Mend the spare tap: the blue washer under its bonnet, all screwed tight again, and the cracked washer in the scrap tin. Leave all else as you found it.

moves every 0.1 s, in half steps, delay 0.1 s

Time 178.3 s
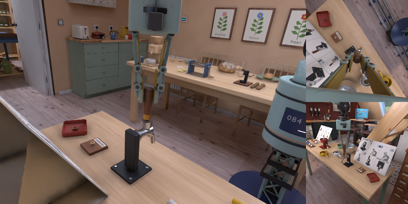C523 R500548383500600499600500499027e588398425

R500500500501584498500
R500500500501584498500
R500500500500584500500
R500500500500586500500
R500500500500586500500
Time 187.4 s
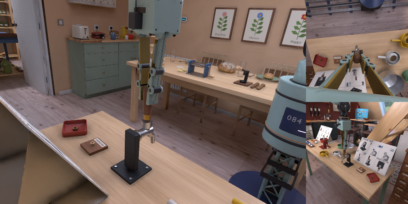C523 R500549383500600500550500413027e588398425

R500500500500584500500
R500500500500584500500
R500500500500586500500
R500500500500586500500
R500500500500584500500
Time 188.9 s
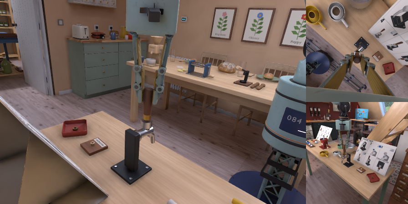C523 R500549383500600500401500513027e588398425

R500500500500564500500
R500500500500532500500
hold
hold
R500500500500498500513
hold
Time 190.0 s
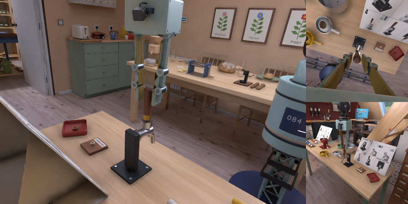C523 R500549383500600500415500553040e588398425

R500500500500422500500
R500498500500414500500
R500498500500414500500
R500500500500416500500
R500502500500416500500
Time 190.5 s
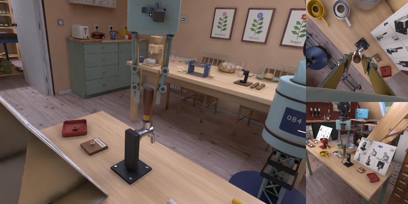C523 R500549383500600500400500493040e588398425

R500500500500416500500
R500500500500414500500
R500500500500414500500
R500500500500416500500
R500500500500416500500
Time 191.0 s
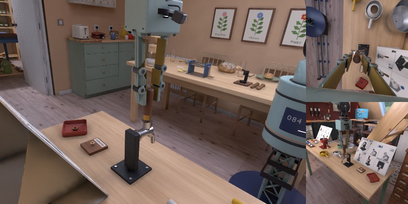C523 R500549383500600500433500426040e588398425

R500500500500416500500
R500500500500414500500
R500500500500414500500
R500500500500416500500
R500500500500416500500
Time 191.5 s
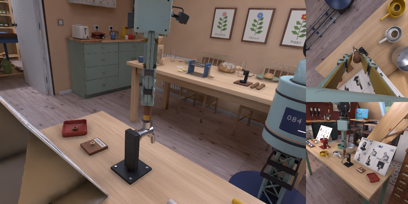C523 R500549383500600500504500400040e588398425

R500500500500414500500
R500500500500414500500
R500500500500416500500
R500500500500416500500
R500500500500416500500
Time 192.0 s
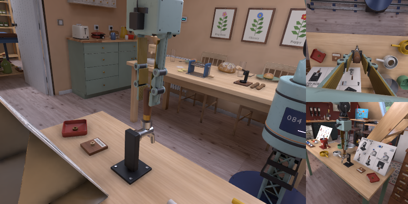C523 R500549383500600500567500426040e588398425

R500500500500414500500
R500500500500414500500
R500500500500416500500
R500500500500416500500
R500500500500416500500
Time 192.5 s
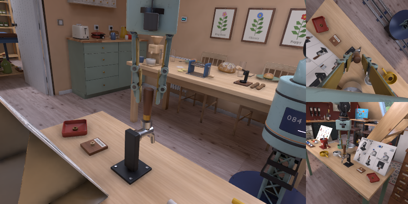C523 R500549383500600500600500500040e588398425

R500500500499414502500
R498500499499414502500
R500500500500416500500
R500500500500416500500
R500502500500416500500
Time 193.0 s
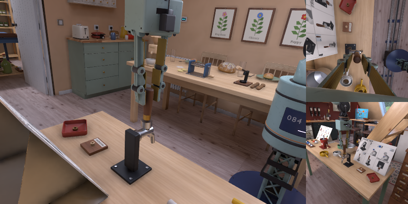C523 R500549383500600500572500570040e588398425

R500498500500422500500
R500498500500452500500
R500500500
hold
R500500500500502500460
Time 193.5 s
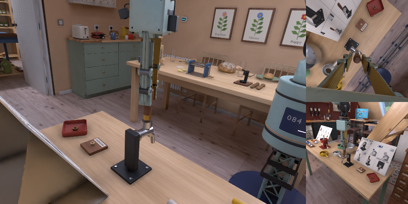C523 R500549383500600500527500596040e588398425

hold
R500500500500500500500
hold
hold
hold
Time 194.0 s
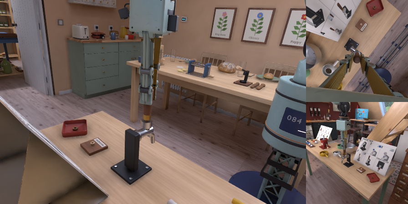C523 R500549383500600500528500596028e588398425

R500500500500508500500
R500500500500538500500
R500500500500568500500
R500500500500582500500
R500500500500584500500
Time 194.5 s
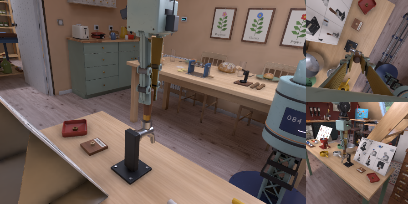C523 R500549383500600500544500590027e588398425

R500500500500584500500
R500502500500584500500
R500502500500584500500
R500502500500584500500
R500502500500584500500
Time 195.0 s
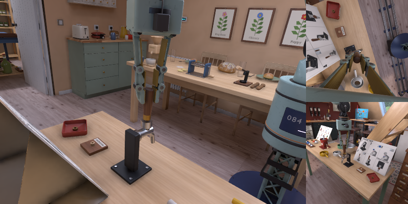C523 R500549383500600500596500528027e588398425

R500502500500584500500
R500502500500586500500
R500500500500586500500
R500500500500584500500
R500500500500584500500
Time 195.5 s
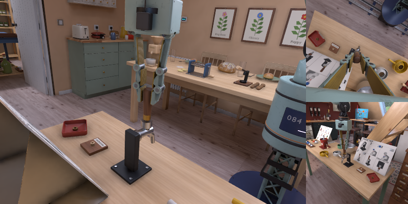C523 R500549383500600500588500453027e588398425

R500500500500584500500
R500500500500584500500
R500500500500584500500
R500502500500586500500
R500502500500586500500
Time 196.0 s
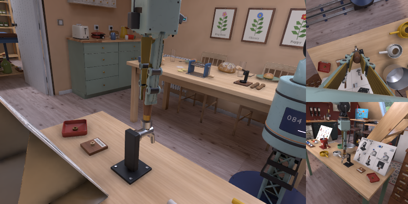C523 R500549383500600500539500408027e588398425

R500502500500584500500
R500502500500584500500
R500500500500584500500
R500500500500584500500
R500500500500584500500
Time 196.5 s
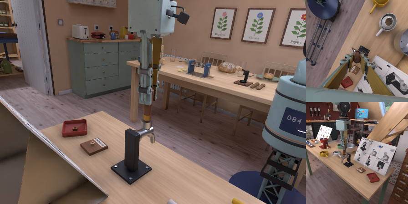C523 R500549383500600500457500410027e588398425

R500500500500584500500
R500500500500584500500
R500500500500586500500
R500500500500586500500
R500500500500584500500
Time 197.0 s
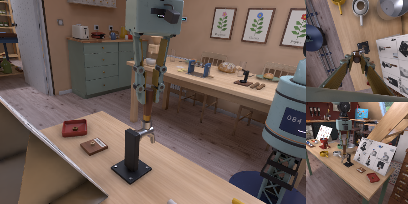C523 R500549383500600500407500464027e588398425

R500500500500584500500
R500502500500584500500
R500502500500584500500
R500502500500584500500
R500502500500572500500
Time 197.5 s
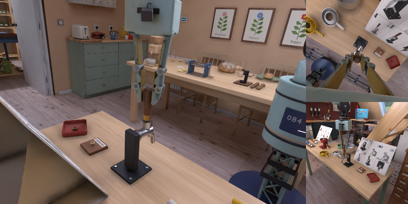C523 R500549383500600500408500539027e588398425

R500500500500542500500
hold
hold
R500500500500500500513
hold
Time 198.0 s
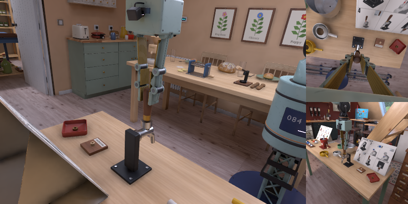C523 R500549383500600500426500567027e588398425

hold
hold
R500500500500496500500
R500500500500472500500
R500500500500440500500
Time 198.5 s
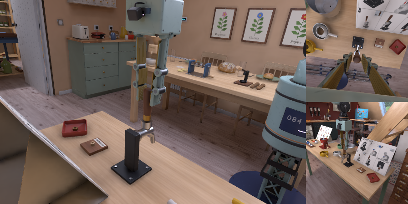C523 R500549383500600500424500565040e588398425

R500500500500420500500
R500500500500414500500
R500500500500414500500
R500500500500416500500
R500500500500416500500
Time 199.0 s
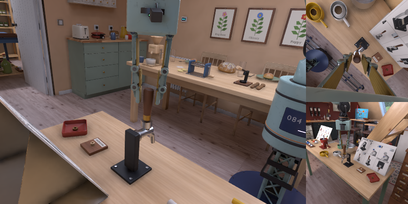C523 R500549383500600500400500499040e588398425

R500500500500416500500
R500500500500414500500
R500500500500414500500
R500500500500416500500
R500500500500416500500
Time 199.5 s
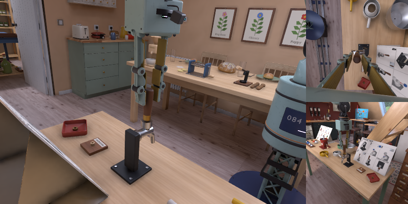C523 R500549383500600500429500430040e588398425

R500500500500416500500
R500500500500416500500
R500500500500416500500
R500500500500416500500
R500500500500414500500
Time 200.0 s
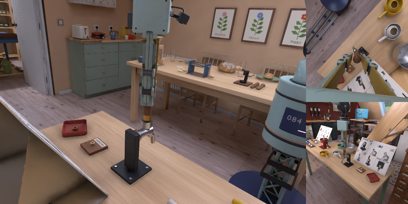C523 R500549383500600500497500400040e588398425

R500500500500414500500
R500500500500416500500
R500500500500416500500
R500500500500416500500
R500500500500414500500
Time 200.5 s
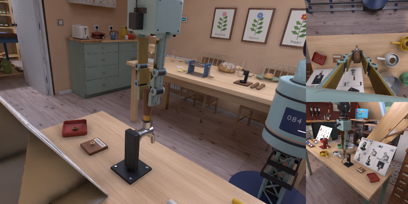C523 R500549383500600500567500426040e588398425

R500500500500414500500
R500500500500416500500
R500500500500416500500
R500500500500416500500
R500500500500416500500
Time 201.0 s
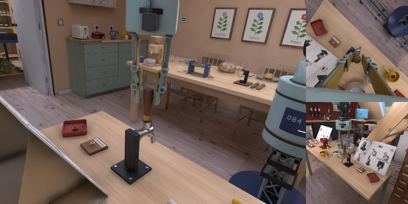C523 R500549383500600500599500486040e588398425

R500500500500416500500
R500500500500414500500
R498502499500414500500
R498500499500416500500
R500500500500416500500
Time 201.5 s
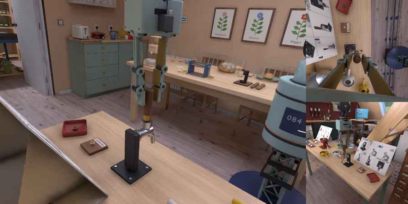C523 R500549383500600500576500565040e588398425

R502500501500428500500
R500500500500460500500
R500500500498488499500
hold
R500500500500500500460
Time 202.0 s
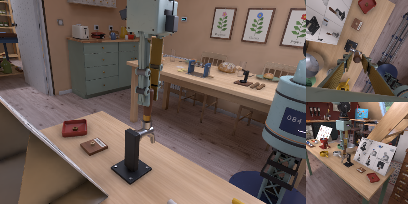C523 R500549383501600500544500590040e588398425

hold
hold
hold
hold
hold
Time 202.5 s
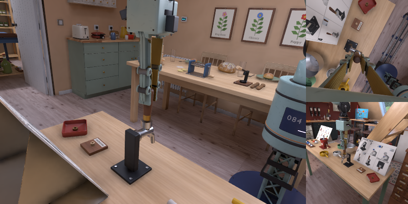C523 R500549383500600500544500590027e588398425

R500500500499514502500
R500500500499546502500
R498500499500572500500
R498500499500582500500
R500500500500584500500
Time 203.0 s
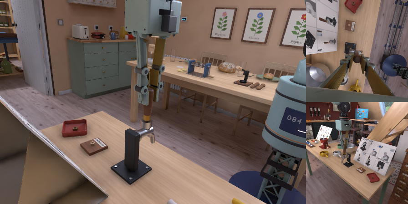C523 R500549383500600500567500574027e588398424

R500500500500584500500
R499500502500584500500
R499500502500584500500
R500500500500586500500
R500500500500586500500
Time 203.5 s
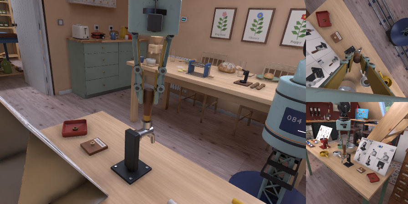C523 R500549383500600500600500500027e588398425

R500500500500584500500
R500500500500584500500
R500500500500584500500
R500500500500584500500
R500500500500584500500
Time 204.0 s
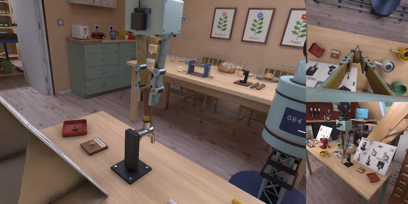C523 R500549383500600500577500436027e588398425

R500500500500586500500
R500500500500584500500
R500500500500584500500
R500500500500584500500
R500500500500584500500
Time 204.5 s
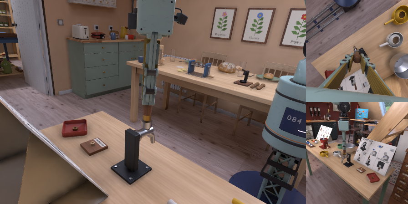C523 R500549383500600500504500400027e588398425

R500500500500584500500
R500500500500586500500
R500500500500586500500
R500500500500584500500
R500500500500584500500
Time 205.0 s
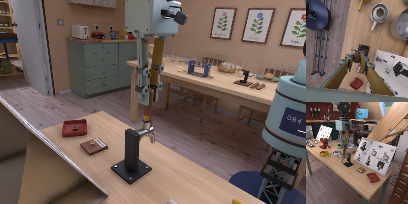C523 R500549383500600500439500421027e588398425

R501500498500584500500
R501500498500584500500
R500500500500584500500
R500500500500584500500
R500500500500586500500
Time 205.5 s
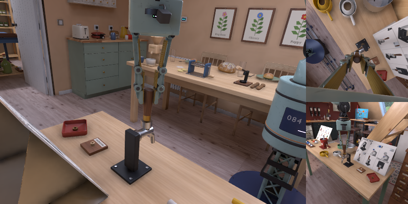C523 R500549383500600500400500492027e588398425

R501500498500586500500
R501500498500586500500
R500500500500586500500
R500500500498588499500
R500500500498568499500
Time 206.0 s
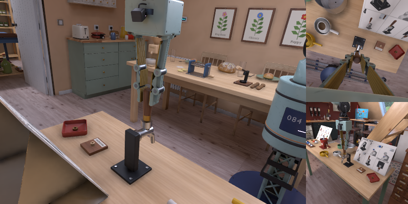C523 R500549383500600500422500563028e588398424

R500498500500536500500
hold
hold
hold
R500498500500502500533
hold
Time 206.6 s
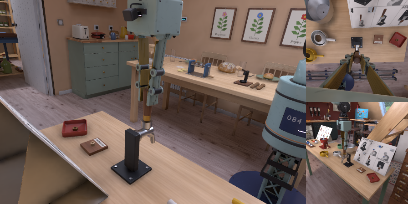C523 R500549383500600500438500579027e588398425

hold
hold
hold
hold
R500494500
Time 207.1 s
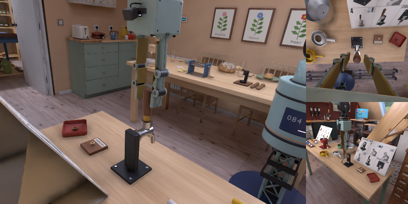C523 R500549383500600500439500579060e588398425

R500484500
R502462501500500500529
R502438501
R504418501
R507412505
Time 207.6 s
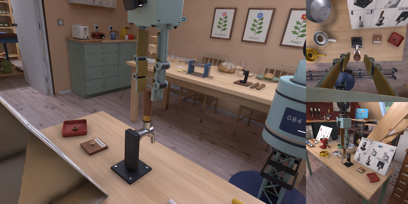C523 R500542383500600500439500579062e591395426

R516424510
R529442514
R543464522
R560482529
R560492529
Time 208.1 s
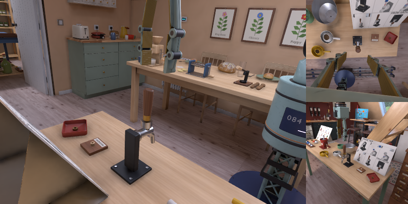C523 R504525385499600500439500579089e601385431

R545498522
R525500513
R511500506
hold
hold
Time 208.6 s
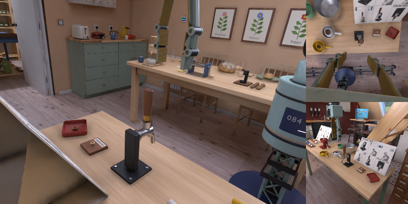C523 R516524391499600499439500579089e608379434

hold
hold
hold
hold
hold
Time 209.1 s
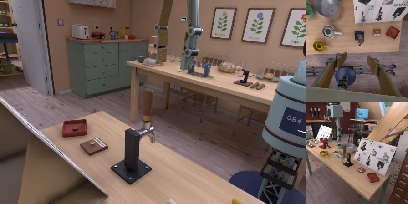C523 R516524390500600500439500579089e608379434

hold
hold
hold
hold
hold
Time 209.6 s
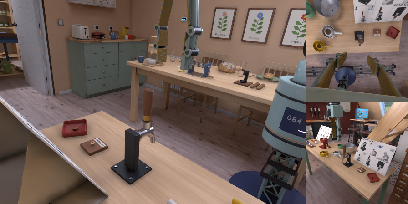C523 R516524390500600500439500579089e608379434

done
